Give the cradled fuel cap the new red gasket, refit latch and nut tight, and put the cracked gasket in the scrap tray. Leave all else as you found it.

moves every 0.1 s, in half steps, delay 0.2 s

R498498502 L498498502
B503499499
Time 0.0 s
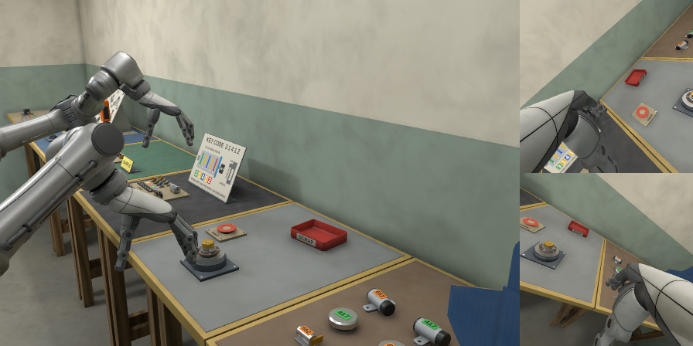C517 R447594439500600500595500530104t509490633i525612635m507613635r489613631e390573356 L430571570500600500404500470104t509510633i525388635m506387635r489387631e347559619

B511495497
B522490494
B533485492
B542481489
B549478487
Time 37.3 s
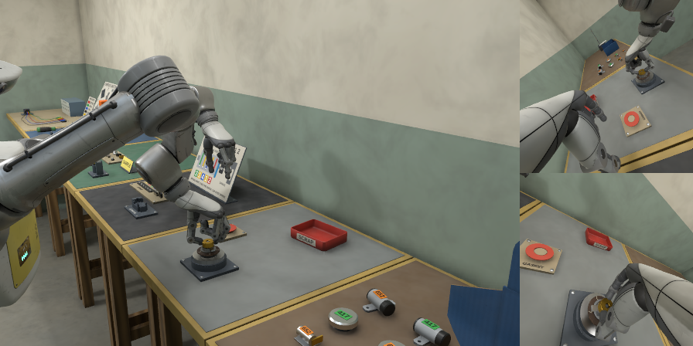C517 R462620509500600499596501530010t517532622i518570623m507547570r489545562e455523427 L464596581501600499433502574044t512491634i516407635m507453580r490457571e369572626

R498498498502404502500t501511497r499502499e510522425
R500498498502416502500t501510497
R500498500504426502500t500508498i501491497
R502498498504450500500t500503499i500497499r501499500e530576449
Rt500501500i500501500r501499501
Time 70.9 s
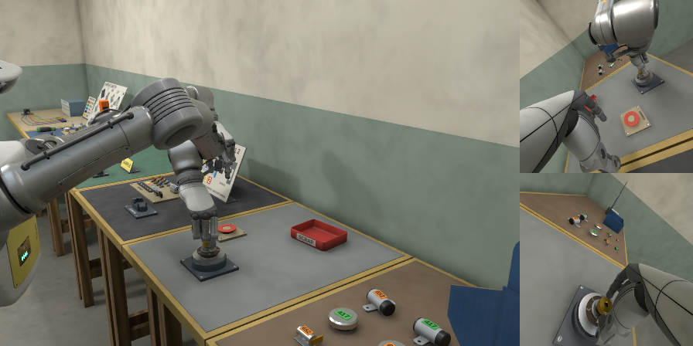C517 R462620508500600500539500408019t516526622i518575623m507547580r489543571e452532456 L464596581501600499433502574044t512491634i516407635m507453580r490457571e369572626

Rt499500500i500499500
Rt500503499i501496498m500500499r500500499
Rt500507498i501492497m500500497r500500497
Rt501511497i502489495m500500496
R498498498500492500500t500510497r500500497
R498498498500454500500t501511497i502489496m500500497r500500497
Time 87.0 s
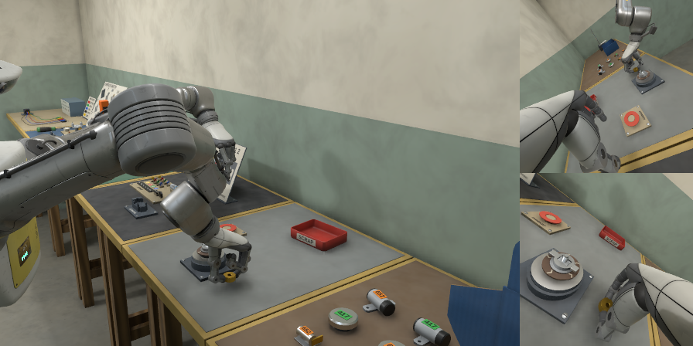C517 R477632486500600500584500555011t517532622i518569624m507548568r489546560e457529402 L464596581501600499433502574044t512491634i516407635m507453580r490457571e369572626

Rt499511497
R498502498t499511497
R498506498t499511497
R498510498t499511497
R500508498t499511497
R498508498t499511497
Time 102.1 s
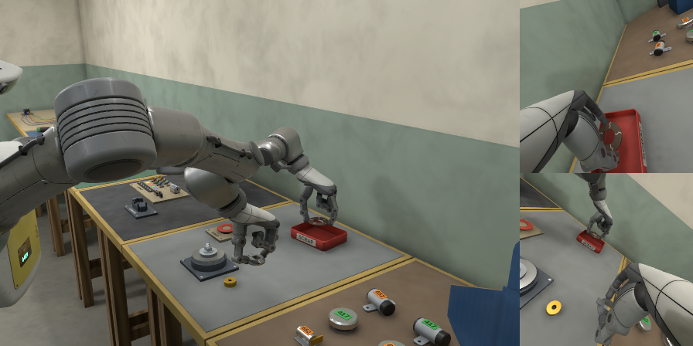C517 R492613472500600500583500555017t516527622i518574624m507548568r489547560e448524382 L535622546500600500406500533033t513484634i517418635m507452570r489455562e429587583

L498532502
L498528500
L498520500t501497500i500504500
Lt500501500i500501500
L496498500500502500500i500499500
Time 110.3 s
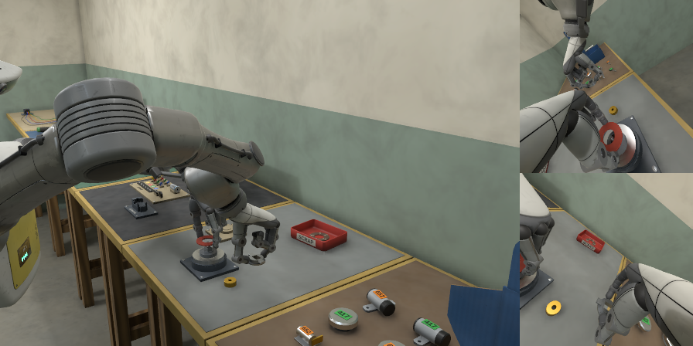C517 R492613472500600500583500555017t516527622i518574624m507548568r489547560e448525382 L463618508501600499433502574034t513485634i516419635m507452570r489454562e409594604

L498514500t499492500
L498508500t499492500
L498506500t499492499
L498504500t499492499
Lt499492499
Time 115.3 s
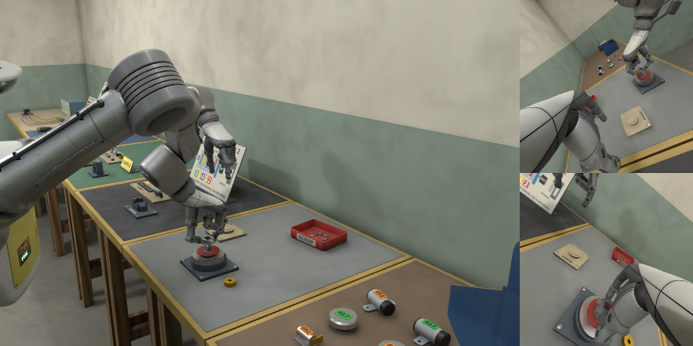C517 R462619509500600500583500555017t516527622i518574624m507548568r489547560e454519424 L464597580502600499433502574045t512491634i516408635m507453580r489457571e369572626

R498506498
R498506498
R498508498
R498508498
R498506498
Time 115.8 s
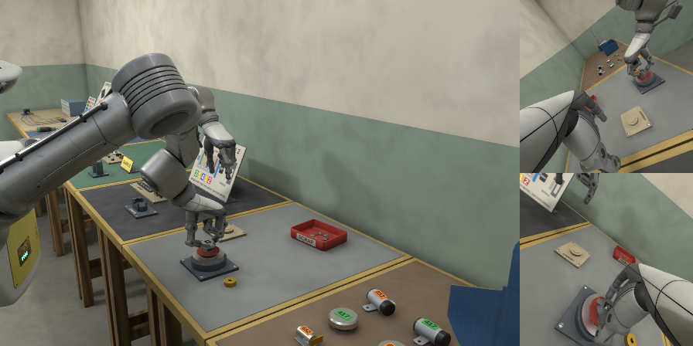C517 R462621509500600500583500555017t516527622i518574624m507548568r489547560e454520425 L464597580502600499433502574045t512491634i516408635m507453580r489457571e369572626

R498506498
R498506498
R498506498
R498504498
hold
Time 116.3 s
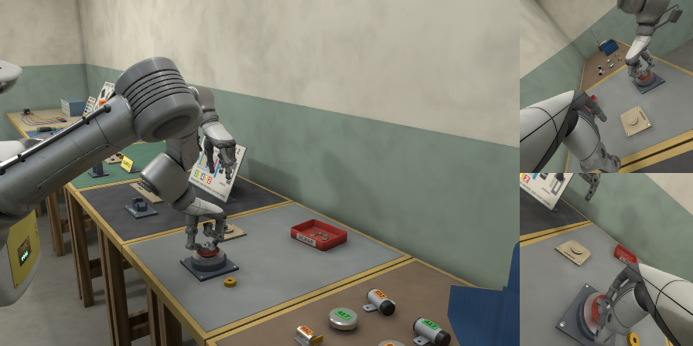C517 R462623509500600500583500555017t516527622i518574624m507548568r489547560e455522425 L464597580502600499433502574045t512491634i516408635m507453580r489457571e369572626

hold
R498498498500502500500t501508498i501491497
R498498498500504500500t500503499i500497499
R498500498500502500500t500499500i500501500
R498496498500498500500
R498484496t500498500i500501500
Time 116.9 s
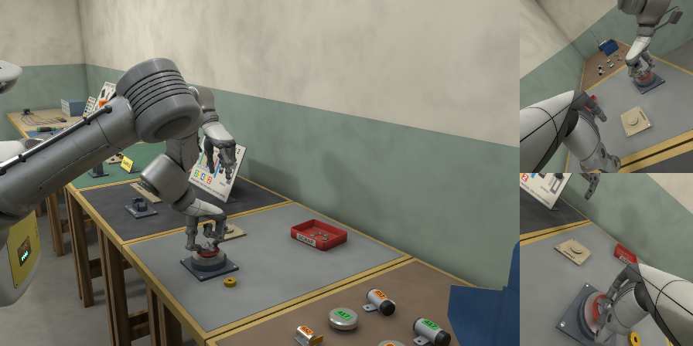C517 R462624509500600500584500554018t516527622i517574624m507548568r489547560e455522426 L464597580502600499433502574045t512491634i516408635m507453580r489457571e369572626

R498470496t500498500i500502500m500500501r500499501e489482493
R501458494t499495500i499505500m500499506r500498505
R503454490m500498508r500499505
R517468472500492500500m500499508r500499506
R532488451500484500500m500500506r500499506
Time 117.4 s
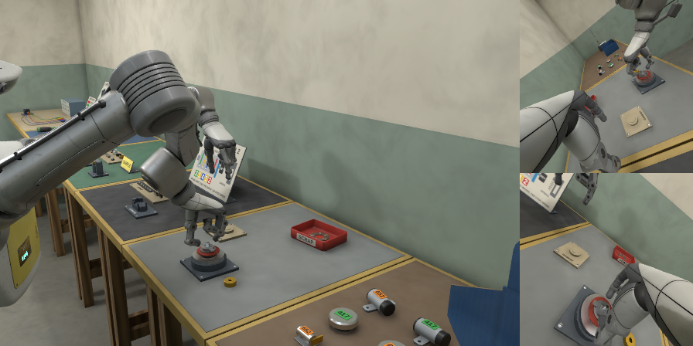C517 R462617509500600500583500555023t515523622i517578624m507547572r489545563e452517422 L464597580502600499433502574045t512491634i516408635m507453580r489457571e369572626

R544506430502478500500
R549514421502474500500r500499503e505528400
R547526423500474500500m500500501r500499502
R540536434500478500500
R527548455500486500500
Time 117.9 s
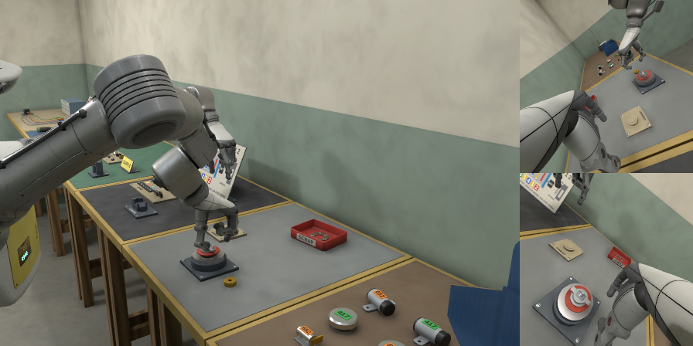C517 R472617494500600500573500568025t515522622i517579624m507547579r489544570e453522400 L465597580502600499433502574045t512491634i516408635m507453580r489457571e369572626

R515552475
R503544492 L498498500
R498530498
hold
R498502498
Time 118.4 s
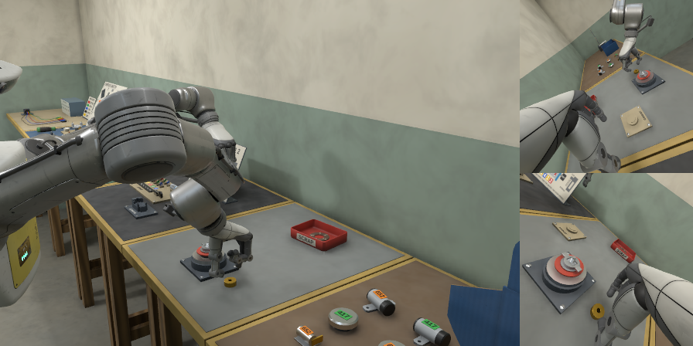C517 R477629486500600500567500574025t515522622i517579624m507547580r489543571e456530395 L464597581502600499433502574045t512491634i516408635m507453580r489457571e369572626

hold
hold
R498508500
R498516500
R498520500
R498516498
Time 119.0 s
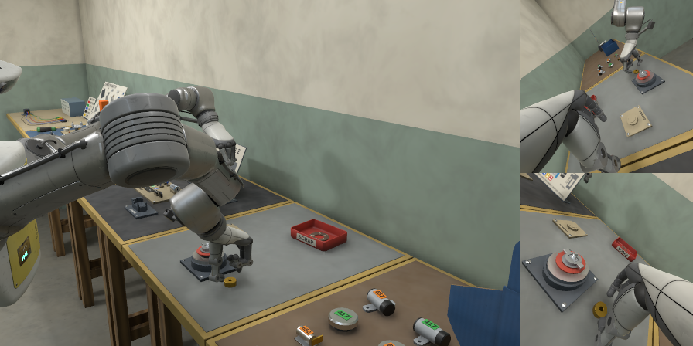C517 R477631486500600500567500574025t515522622i517579624m507547580r489543571e457532395 L464597580502600499433502574045t512491634i516408635m507453580r489457571e369572626

R498514498e505508509
R498512498e505506509
hold
R498502498
hold
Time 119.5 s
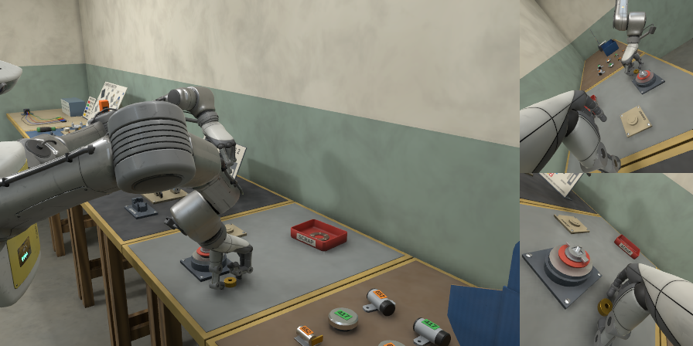C517 R477635486500600500567500574025t515522622i517579624m507547580r489543571e458533397 L464597580502600499433502574045t512491634i516408635m507453580r489457571e369572626

Rt500502500i500498500
Rt501505500i501494500
Rt501508500i501491500
Rt502510500i501495500
Rt501505500i501495500
Rt500501500i500498500
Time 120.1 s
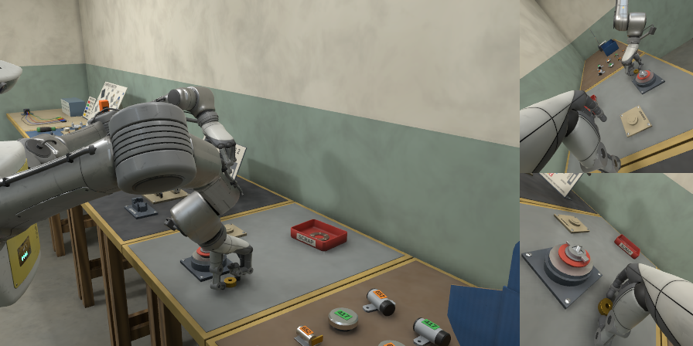C517 R477635486500600500567500574016t516528622i518573623m507547580r489543571e458534397 L464597580502600499433502574045t512491634i516408635m507453580r489457571e369572626

Rt500503499i500495499m500500499r500500499
Rt500508498i501491497m500500497r500500497
Rt501511496i502489495m500500496
Rt501511497i502490496r500500497
Rt501512497i502489496m500500497r500500497
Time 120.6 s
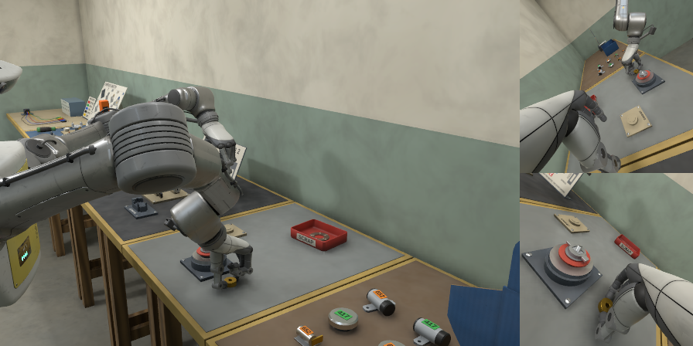C517 R477635486500600500567500574011t516531622i518570623m507547578r489543569e458534397 L464597580502600499433502574045t512491634i516408635m507453580r489457571e369572626

Rt501512497m500500497r500500497
Rt501511497m500500497r500500497
R498496498t501511497m500500497r500501497
R498484498t501511497m500500497r500501497
R498468498t501511497m500500497r500501497
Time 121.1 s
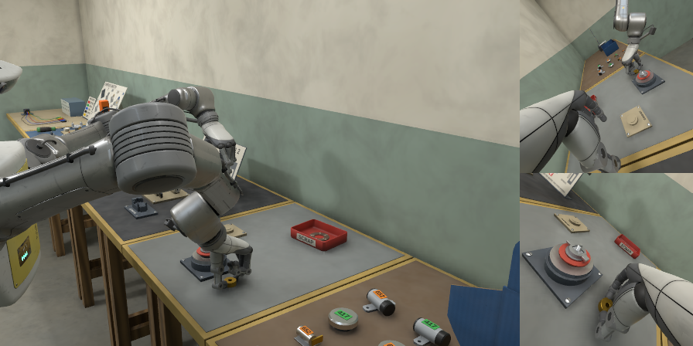C517 R477635486500600500567500574011t517532622i518570623m507547573r489544565e458534397 L464597580502600499433502574045t512491634i516408635m507453580r489457571e369572626

R498450498t501511497m500501497r500501498
R496436502500498500500t501511497r500501498
R489430513500494500500t501511497m500501498r500502499
R481432524500488500500t501511497m500501499
R474448535500478500500t501511497
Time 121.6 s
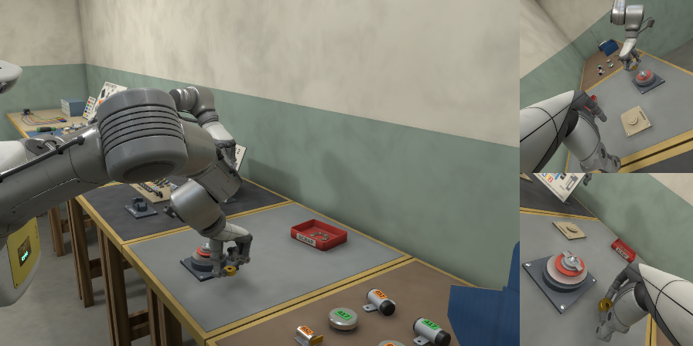C517 R477624487500600500566500575011t517532622i518570623m507548568r489546561e454526395 L464597580502600499433502574045t512491634i516408635m507453580r489457571e369572626

R469466545500470500500t501511497e504498519
R462482552502466500500t501511497e513510526
R460486556502464500500t501511497e519520528
R460488552502466502500t501511497e521526528
R465492544500472502500t501511497e519528526
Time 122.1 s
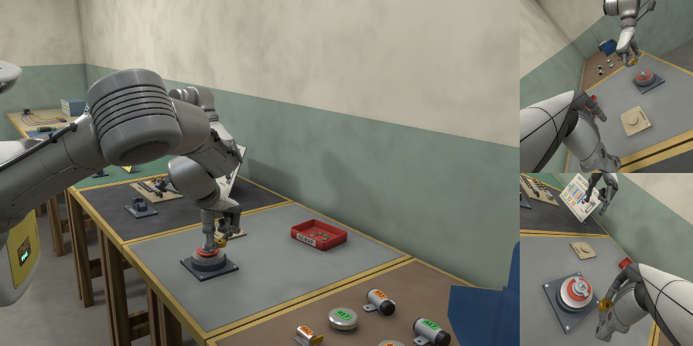C517 R469614498501600500547500588011t517532622i518570623m507549568r489547560e455525399 L464597581502600499433502574045t512491634i516408635m507453580r489457571e369572626

R474502533502480500500t501511497e518528522
R481514522502486500500e516526518
R491520509502492500500
R496520502
R498512498
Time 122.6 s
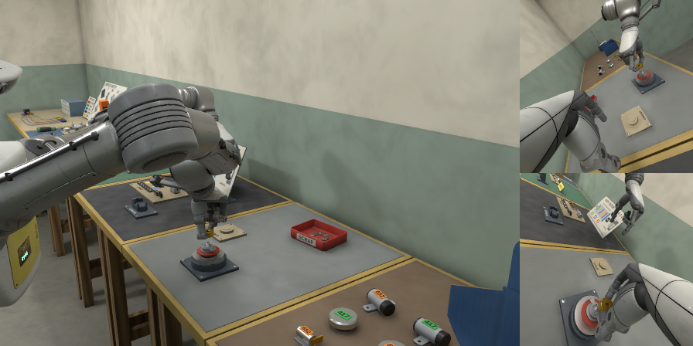C517 R462615508500600500529500596011t517532622i518570623m507549568r489547560e458529405 L464597581502600499433502574045t512491634i516408635m507453580r489457571e369572626

hold
hold
R498498498
R498502498
R498504500
R498506498
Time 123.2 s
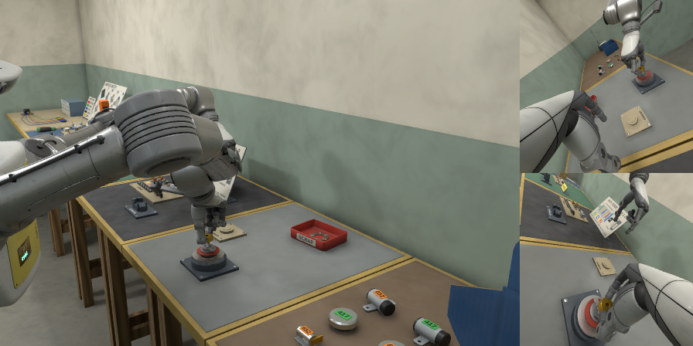C517 R462618508500600500528500596011t517532622i518570623m507549568r489547560e459530405 L464597580502600499433502574045t512491634i516408635m507453580r489457571e369572626

R498506498
R498506498
R498506498
R498506498
R498504498
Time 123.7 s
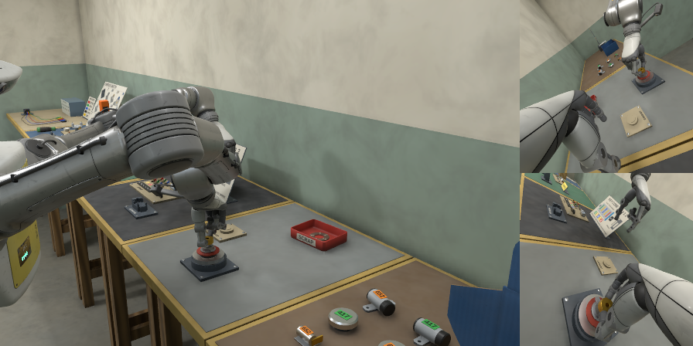C517 R462620508500600500528500596011t517532622i518570623m507549568r489547560e459531406 L464597580502600499433502574045t512491634i516408635m507453580r489457571e369572626

R498502498
hold
hold
R496500498498528500500
R496500498498558500500e476440556
R496500500498574500500
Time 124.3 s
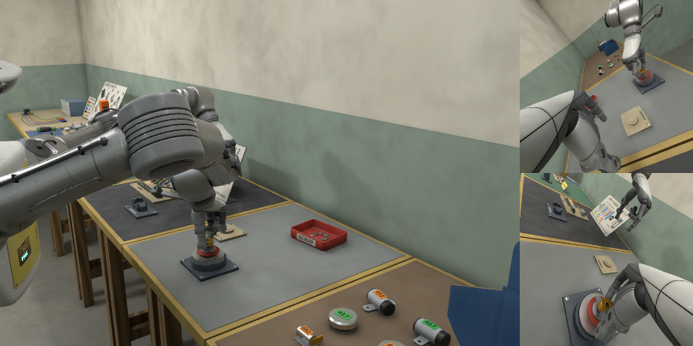C517 R463620508500600500535500594011t517532622i518570623m507549568r489547560e458529409 L465597580501600499433502574045t512491634i516408635m507453580r489457571e369572626

R498500498500588500500
R500498498500604498500
R500498498500614496500e479480612
R498498498498618498500
R498498498498620498500
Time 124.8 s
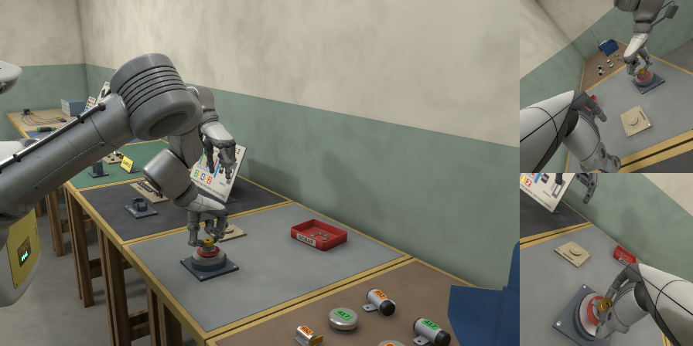C517 R463620508499600501592501539011t517532622i518570623m507549568r489547560e453519428 L464597580502600499433502574045t512491634i516408635m507453580r489457571e369572626

R498498498498618498500e480514606
R498500496498618498500
R498500496498618500500
R498500496498618500500
R498500496498614502500t501510497i501491497e502548551
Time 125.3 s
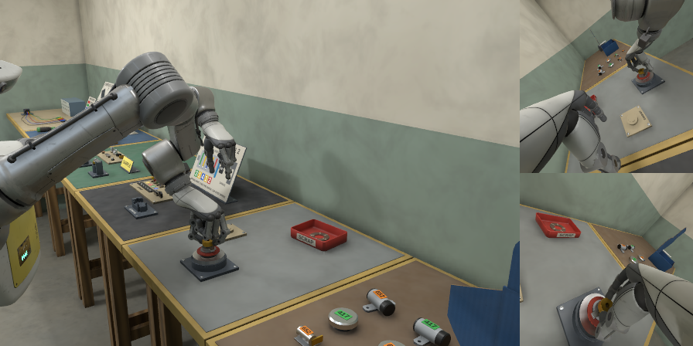C517 R463620508500600501580500439011t517531622i518569623m507549568r489547560e449523452 L464597581502600499433502574045t512491634i516408635m507453580r489457571e369572626

R496498498500582500500t500504499i500497499
R496498496500538500500t500501500i500501500
R496498496500476500500t500499500
R498498498500422502500i500501500
R498496498500392500500t500499500i500501500
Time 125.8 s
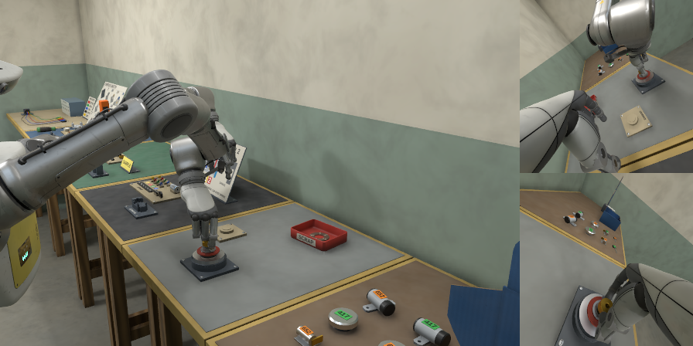C517 R462621508500600500541500409014t516529622i518570623m507549568r489547560e449528458 L464597580502600499433502574045t512491634i516408635m507453580r489457571e369572626

R498496498500382500500t500498500i500502500
R498496498500382500500t500497500i500503500e505464434
R498498498500382500500
R496498498500382500500m500499504r500498503
R496498498502382500500i499501500m500498508r500497507e524500392
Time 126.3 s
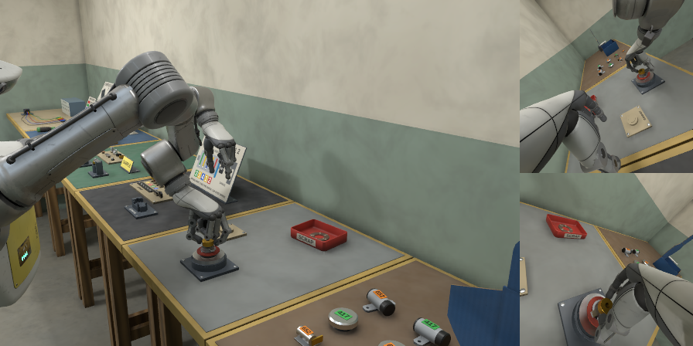C517 R463620508500600499599500486018t516527622i518574623m507549568r489547560e450519443 L464597580502600499433502574045t512491634i516408635m507453580r489457571e369572626

R498498498502382500500m500498508r500497507
R498498496502384500500t500501500i499500501m500500508r500499508
R498498496502398500500t501505500i501496501e513520415
R498498496502416502500
R500496500502426502500t501505500i500499500m500500501
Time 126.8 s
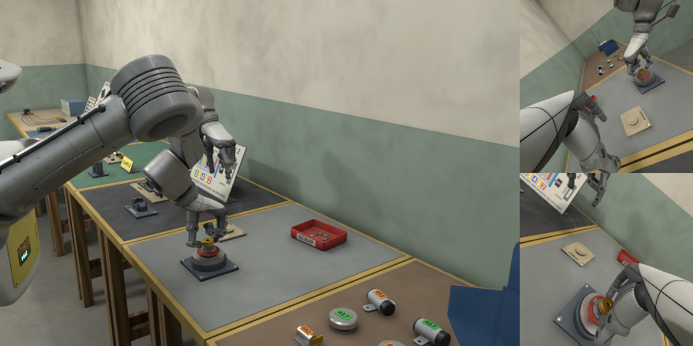C517 R462621508500600499565501576017t516528622i517574624m507547579r489543571e455521418 L464597580502600499433502574045t512491634i516408635m507453580r489457571e369572626

R500496500504440502500t500501499i500497498
R502496498504462500500t500504498i501493497m500500498r500500498
R502498496504484500500t501508497i502489496m500500496r500500497
R498498498502498500500t501510497i502489496r500500497
R496500498500520502500t501511498i502489496m500500497r500500497
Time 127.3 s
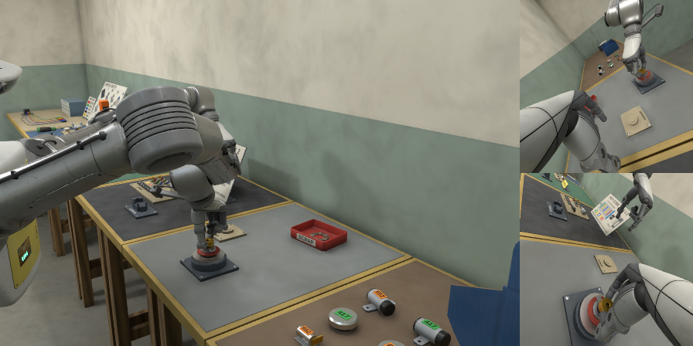C517 R463620508501600499527500596011t517532621i518571623m507547578r489544570e459531407 L464597580502600499433502574045t512491634i516408635m507453580r489457571e369572626

R496500498500546502500t501510498m500500497r500500497e481452542
R496498498500564500500t500510498i501489496m500500497r500500497
R498498498500578498500t500510497m500500497r500500497
R498498498500596498500t501510497m500500497r500501497
R500498498500610498500t501510497m500500497r500501497
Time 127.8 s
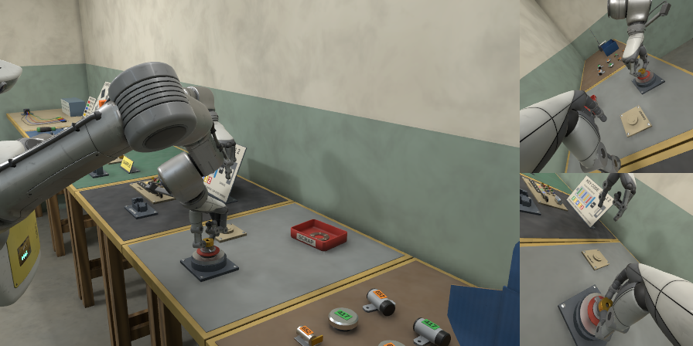C517 R462620508499600500563501578010t517533622i518570623m507547573r489544565e455520417 L464597581502600499433502574045t512491634i516408635m507453580r489457571e369572626

R500498498498616498500t501510498i502488496m500500497r500501497
R498498498498616498500t501510498m500501497e477496616
R498498498498616498500t501510497i502489496r500501498
R498500496498616498500t501511497m500501499
R498500496498616500500t501511497r500501499e489532585
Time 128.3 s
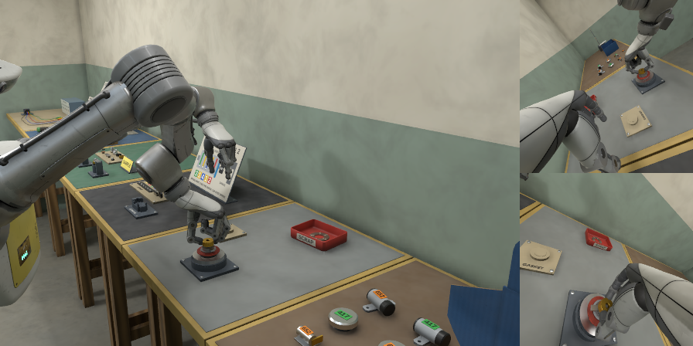C517 R462620508500600501599500489011t517532622i518570623m507548568r489545561e450518442 L464597581502600499433502574045t512491634i516408635m507453580r489457571e369572626

R498500496498616500500t501511497
R496498498498616500500t501511497
R496500498498598500500t501506498i501493497
R498500498500558500500t500501500i500499500
R498498496500506500500t500499500i500501500
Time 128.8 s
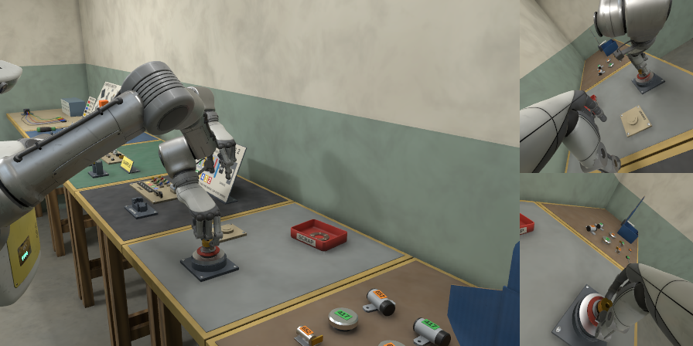C517 R462620508501600500544499410011t517532622i518570623m507548568r489546560e449527458 L464597581502600499433502574045t512491634i516408635m507453580r489457571e369572626

R496498496500446500500e493478487
R498498496500404500500t500499500i500501500
R498498498500386500500i500501500
R498498498500384500500t500497500i500504500e505464438
R498498498500382500500
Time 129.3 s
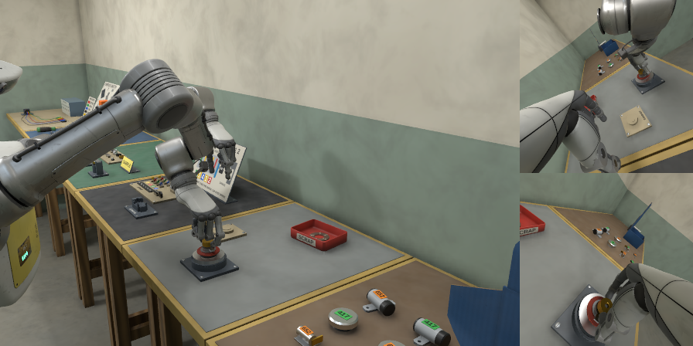C517 R462620508500600500580500440015t516529622i518572624m507548568r489546560e448522453 L464596581502600499433502574045t512491634i516408635m507453580r489457571e369572626

R498496498500384500500m500500501r500500501
R498498498502384500500i499501500m500499506r500498505e521494398
R498498498502384502500i499500500m500498508r500497507
R498498498502384502500m500499508r500497507
R498498496502390500500t500503500i500497500m500500507r500499507e517516405
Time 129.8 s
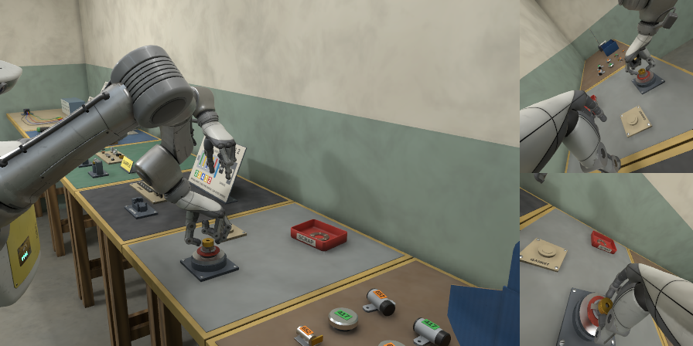C517 R462621508500600499593501538019t516527622i517575624m507547573r489544565e452518430 L464597580502600499433502574045t512491634i516408635m507453580r489457571e369572626

R500498496502408500500t501505500i501495500
R498496498502422500500i501495500
R500496500504434500500t500501500i500499500
R502496498504458500500t500502499i500496498m500500499r500500499
Rt500506498i501492496m500500497r500500497
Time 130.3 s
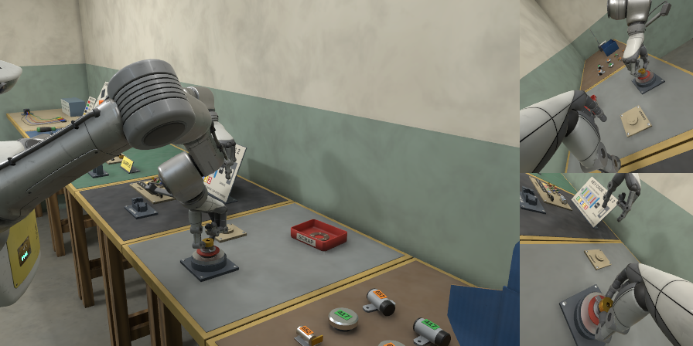C517 R462620508501600498538501593013t516531622i518573624m507547580r489543571e457525411 L464597581502600499433502574045t512491634i516408635m507453580r489457571e369572626

R498498498502496502500t501509497i502490496m500500496
Rt500508498r500500497
Rt501510498i502490497m500500497r500500497
R498498498502506500500t500508499i501492498m500500497r500500497
R496498498500528500500t500504499i500496499m500500497r500500497e487468531
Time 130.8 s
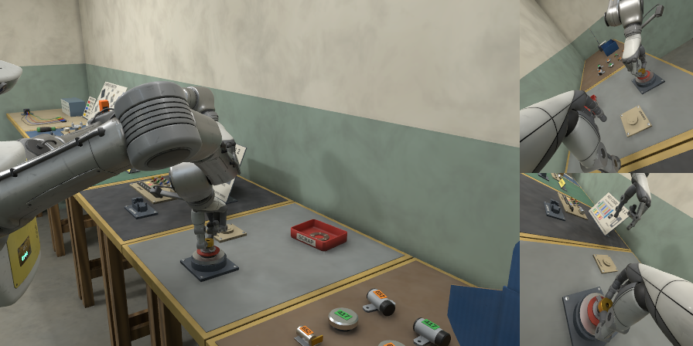C517 R462620508500600500530500595011t517532622i518571623m507547576r489543567e458528408 L464597581502600499433502574045t512491634i516408635m507453580r489457571e369572626

R496500498498552500500t500504499m500500497r500501497e481454548
R496498498498568500500t500505499i501494498m500500497r500501497
R498498498500584498500t500506498i501492497m500500497r500501497
R500498498500602498500t500507498i501491497m500501497r500501498
R500498498500614498500t500508498i501490497
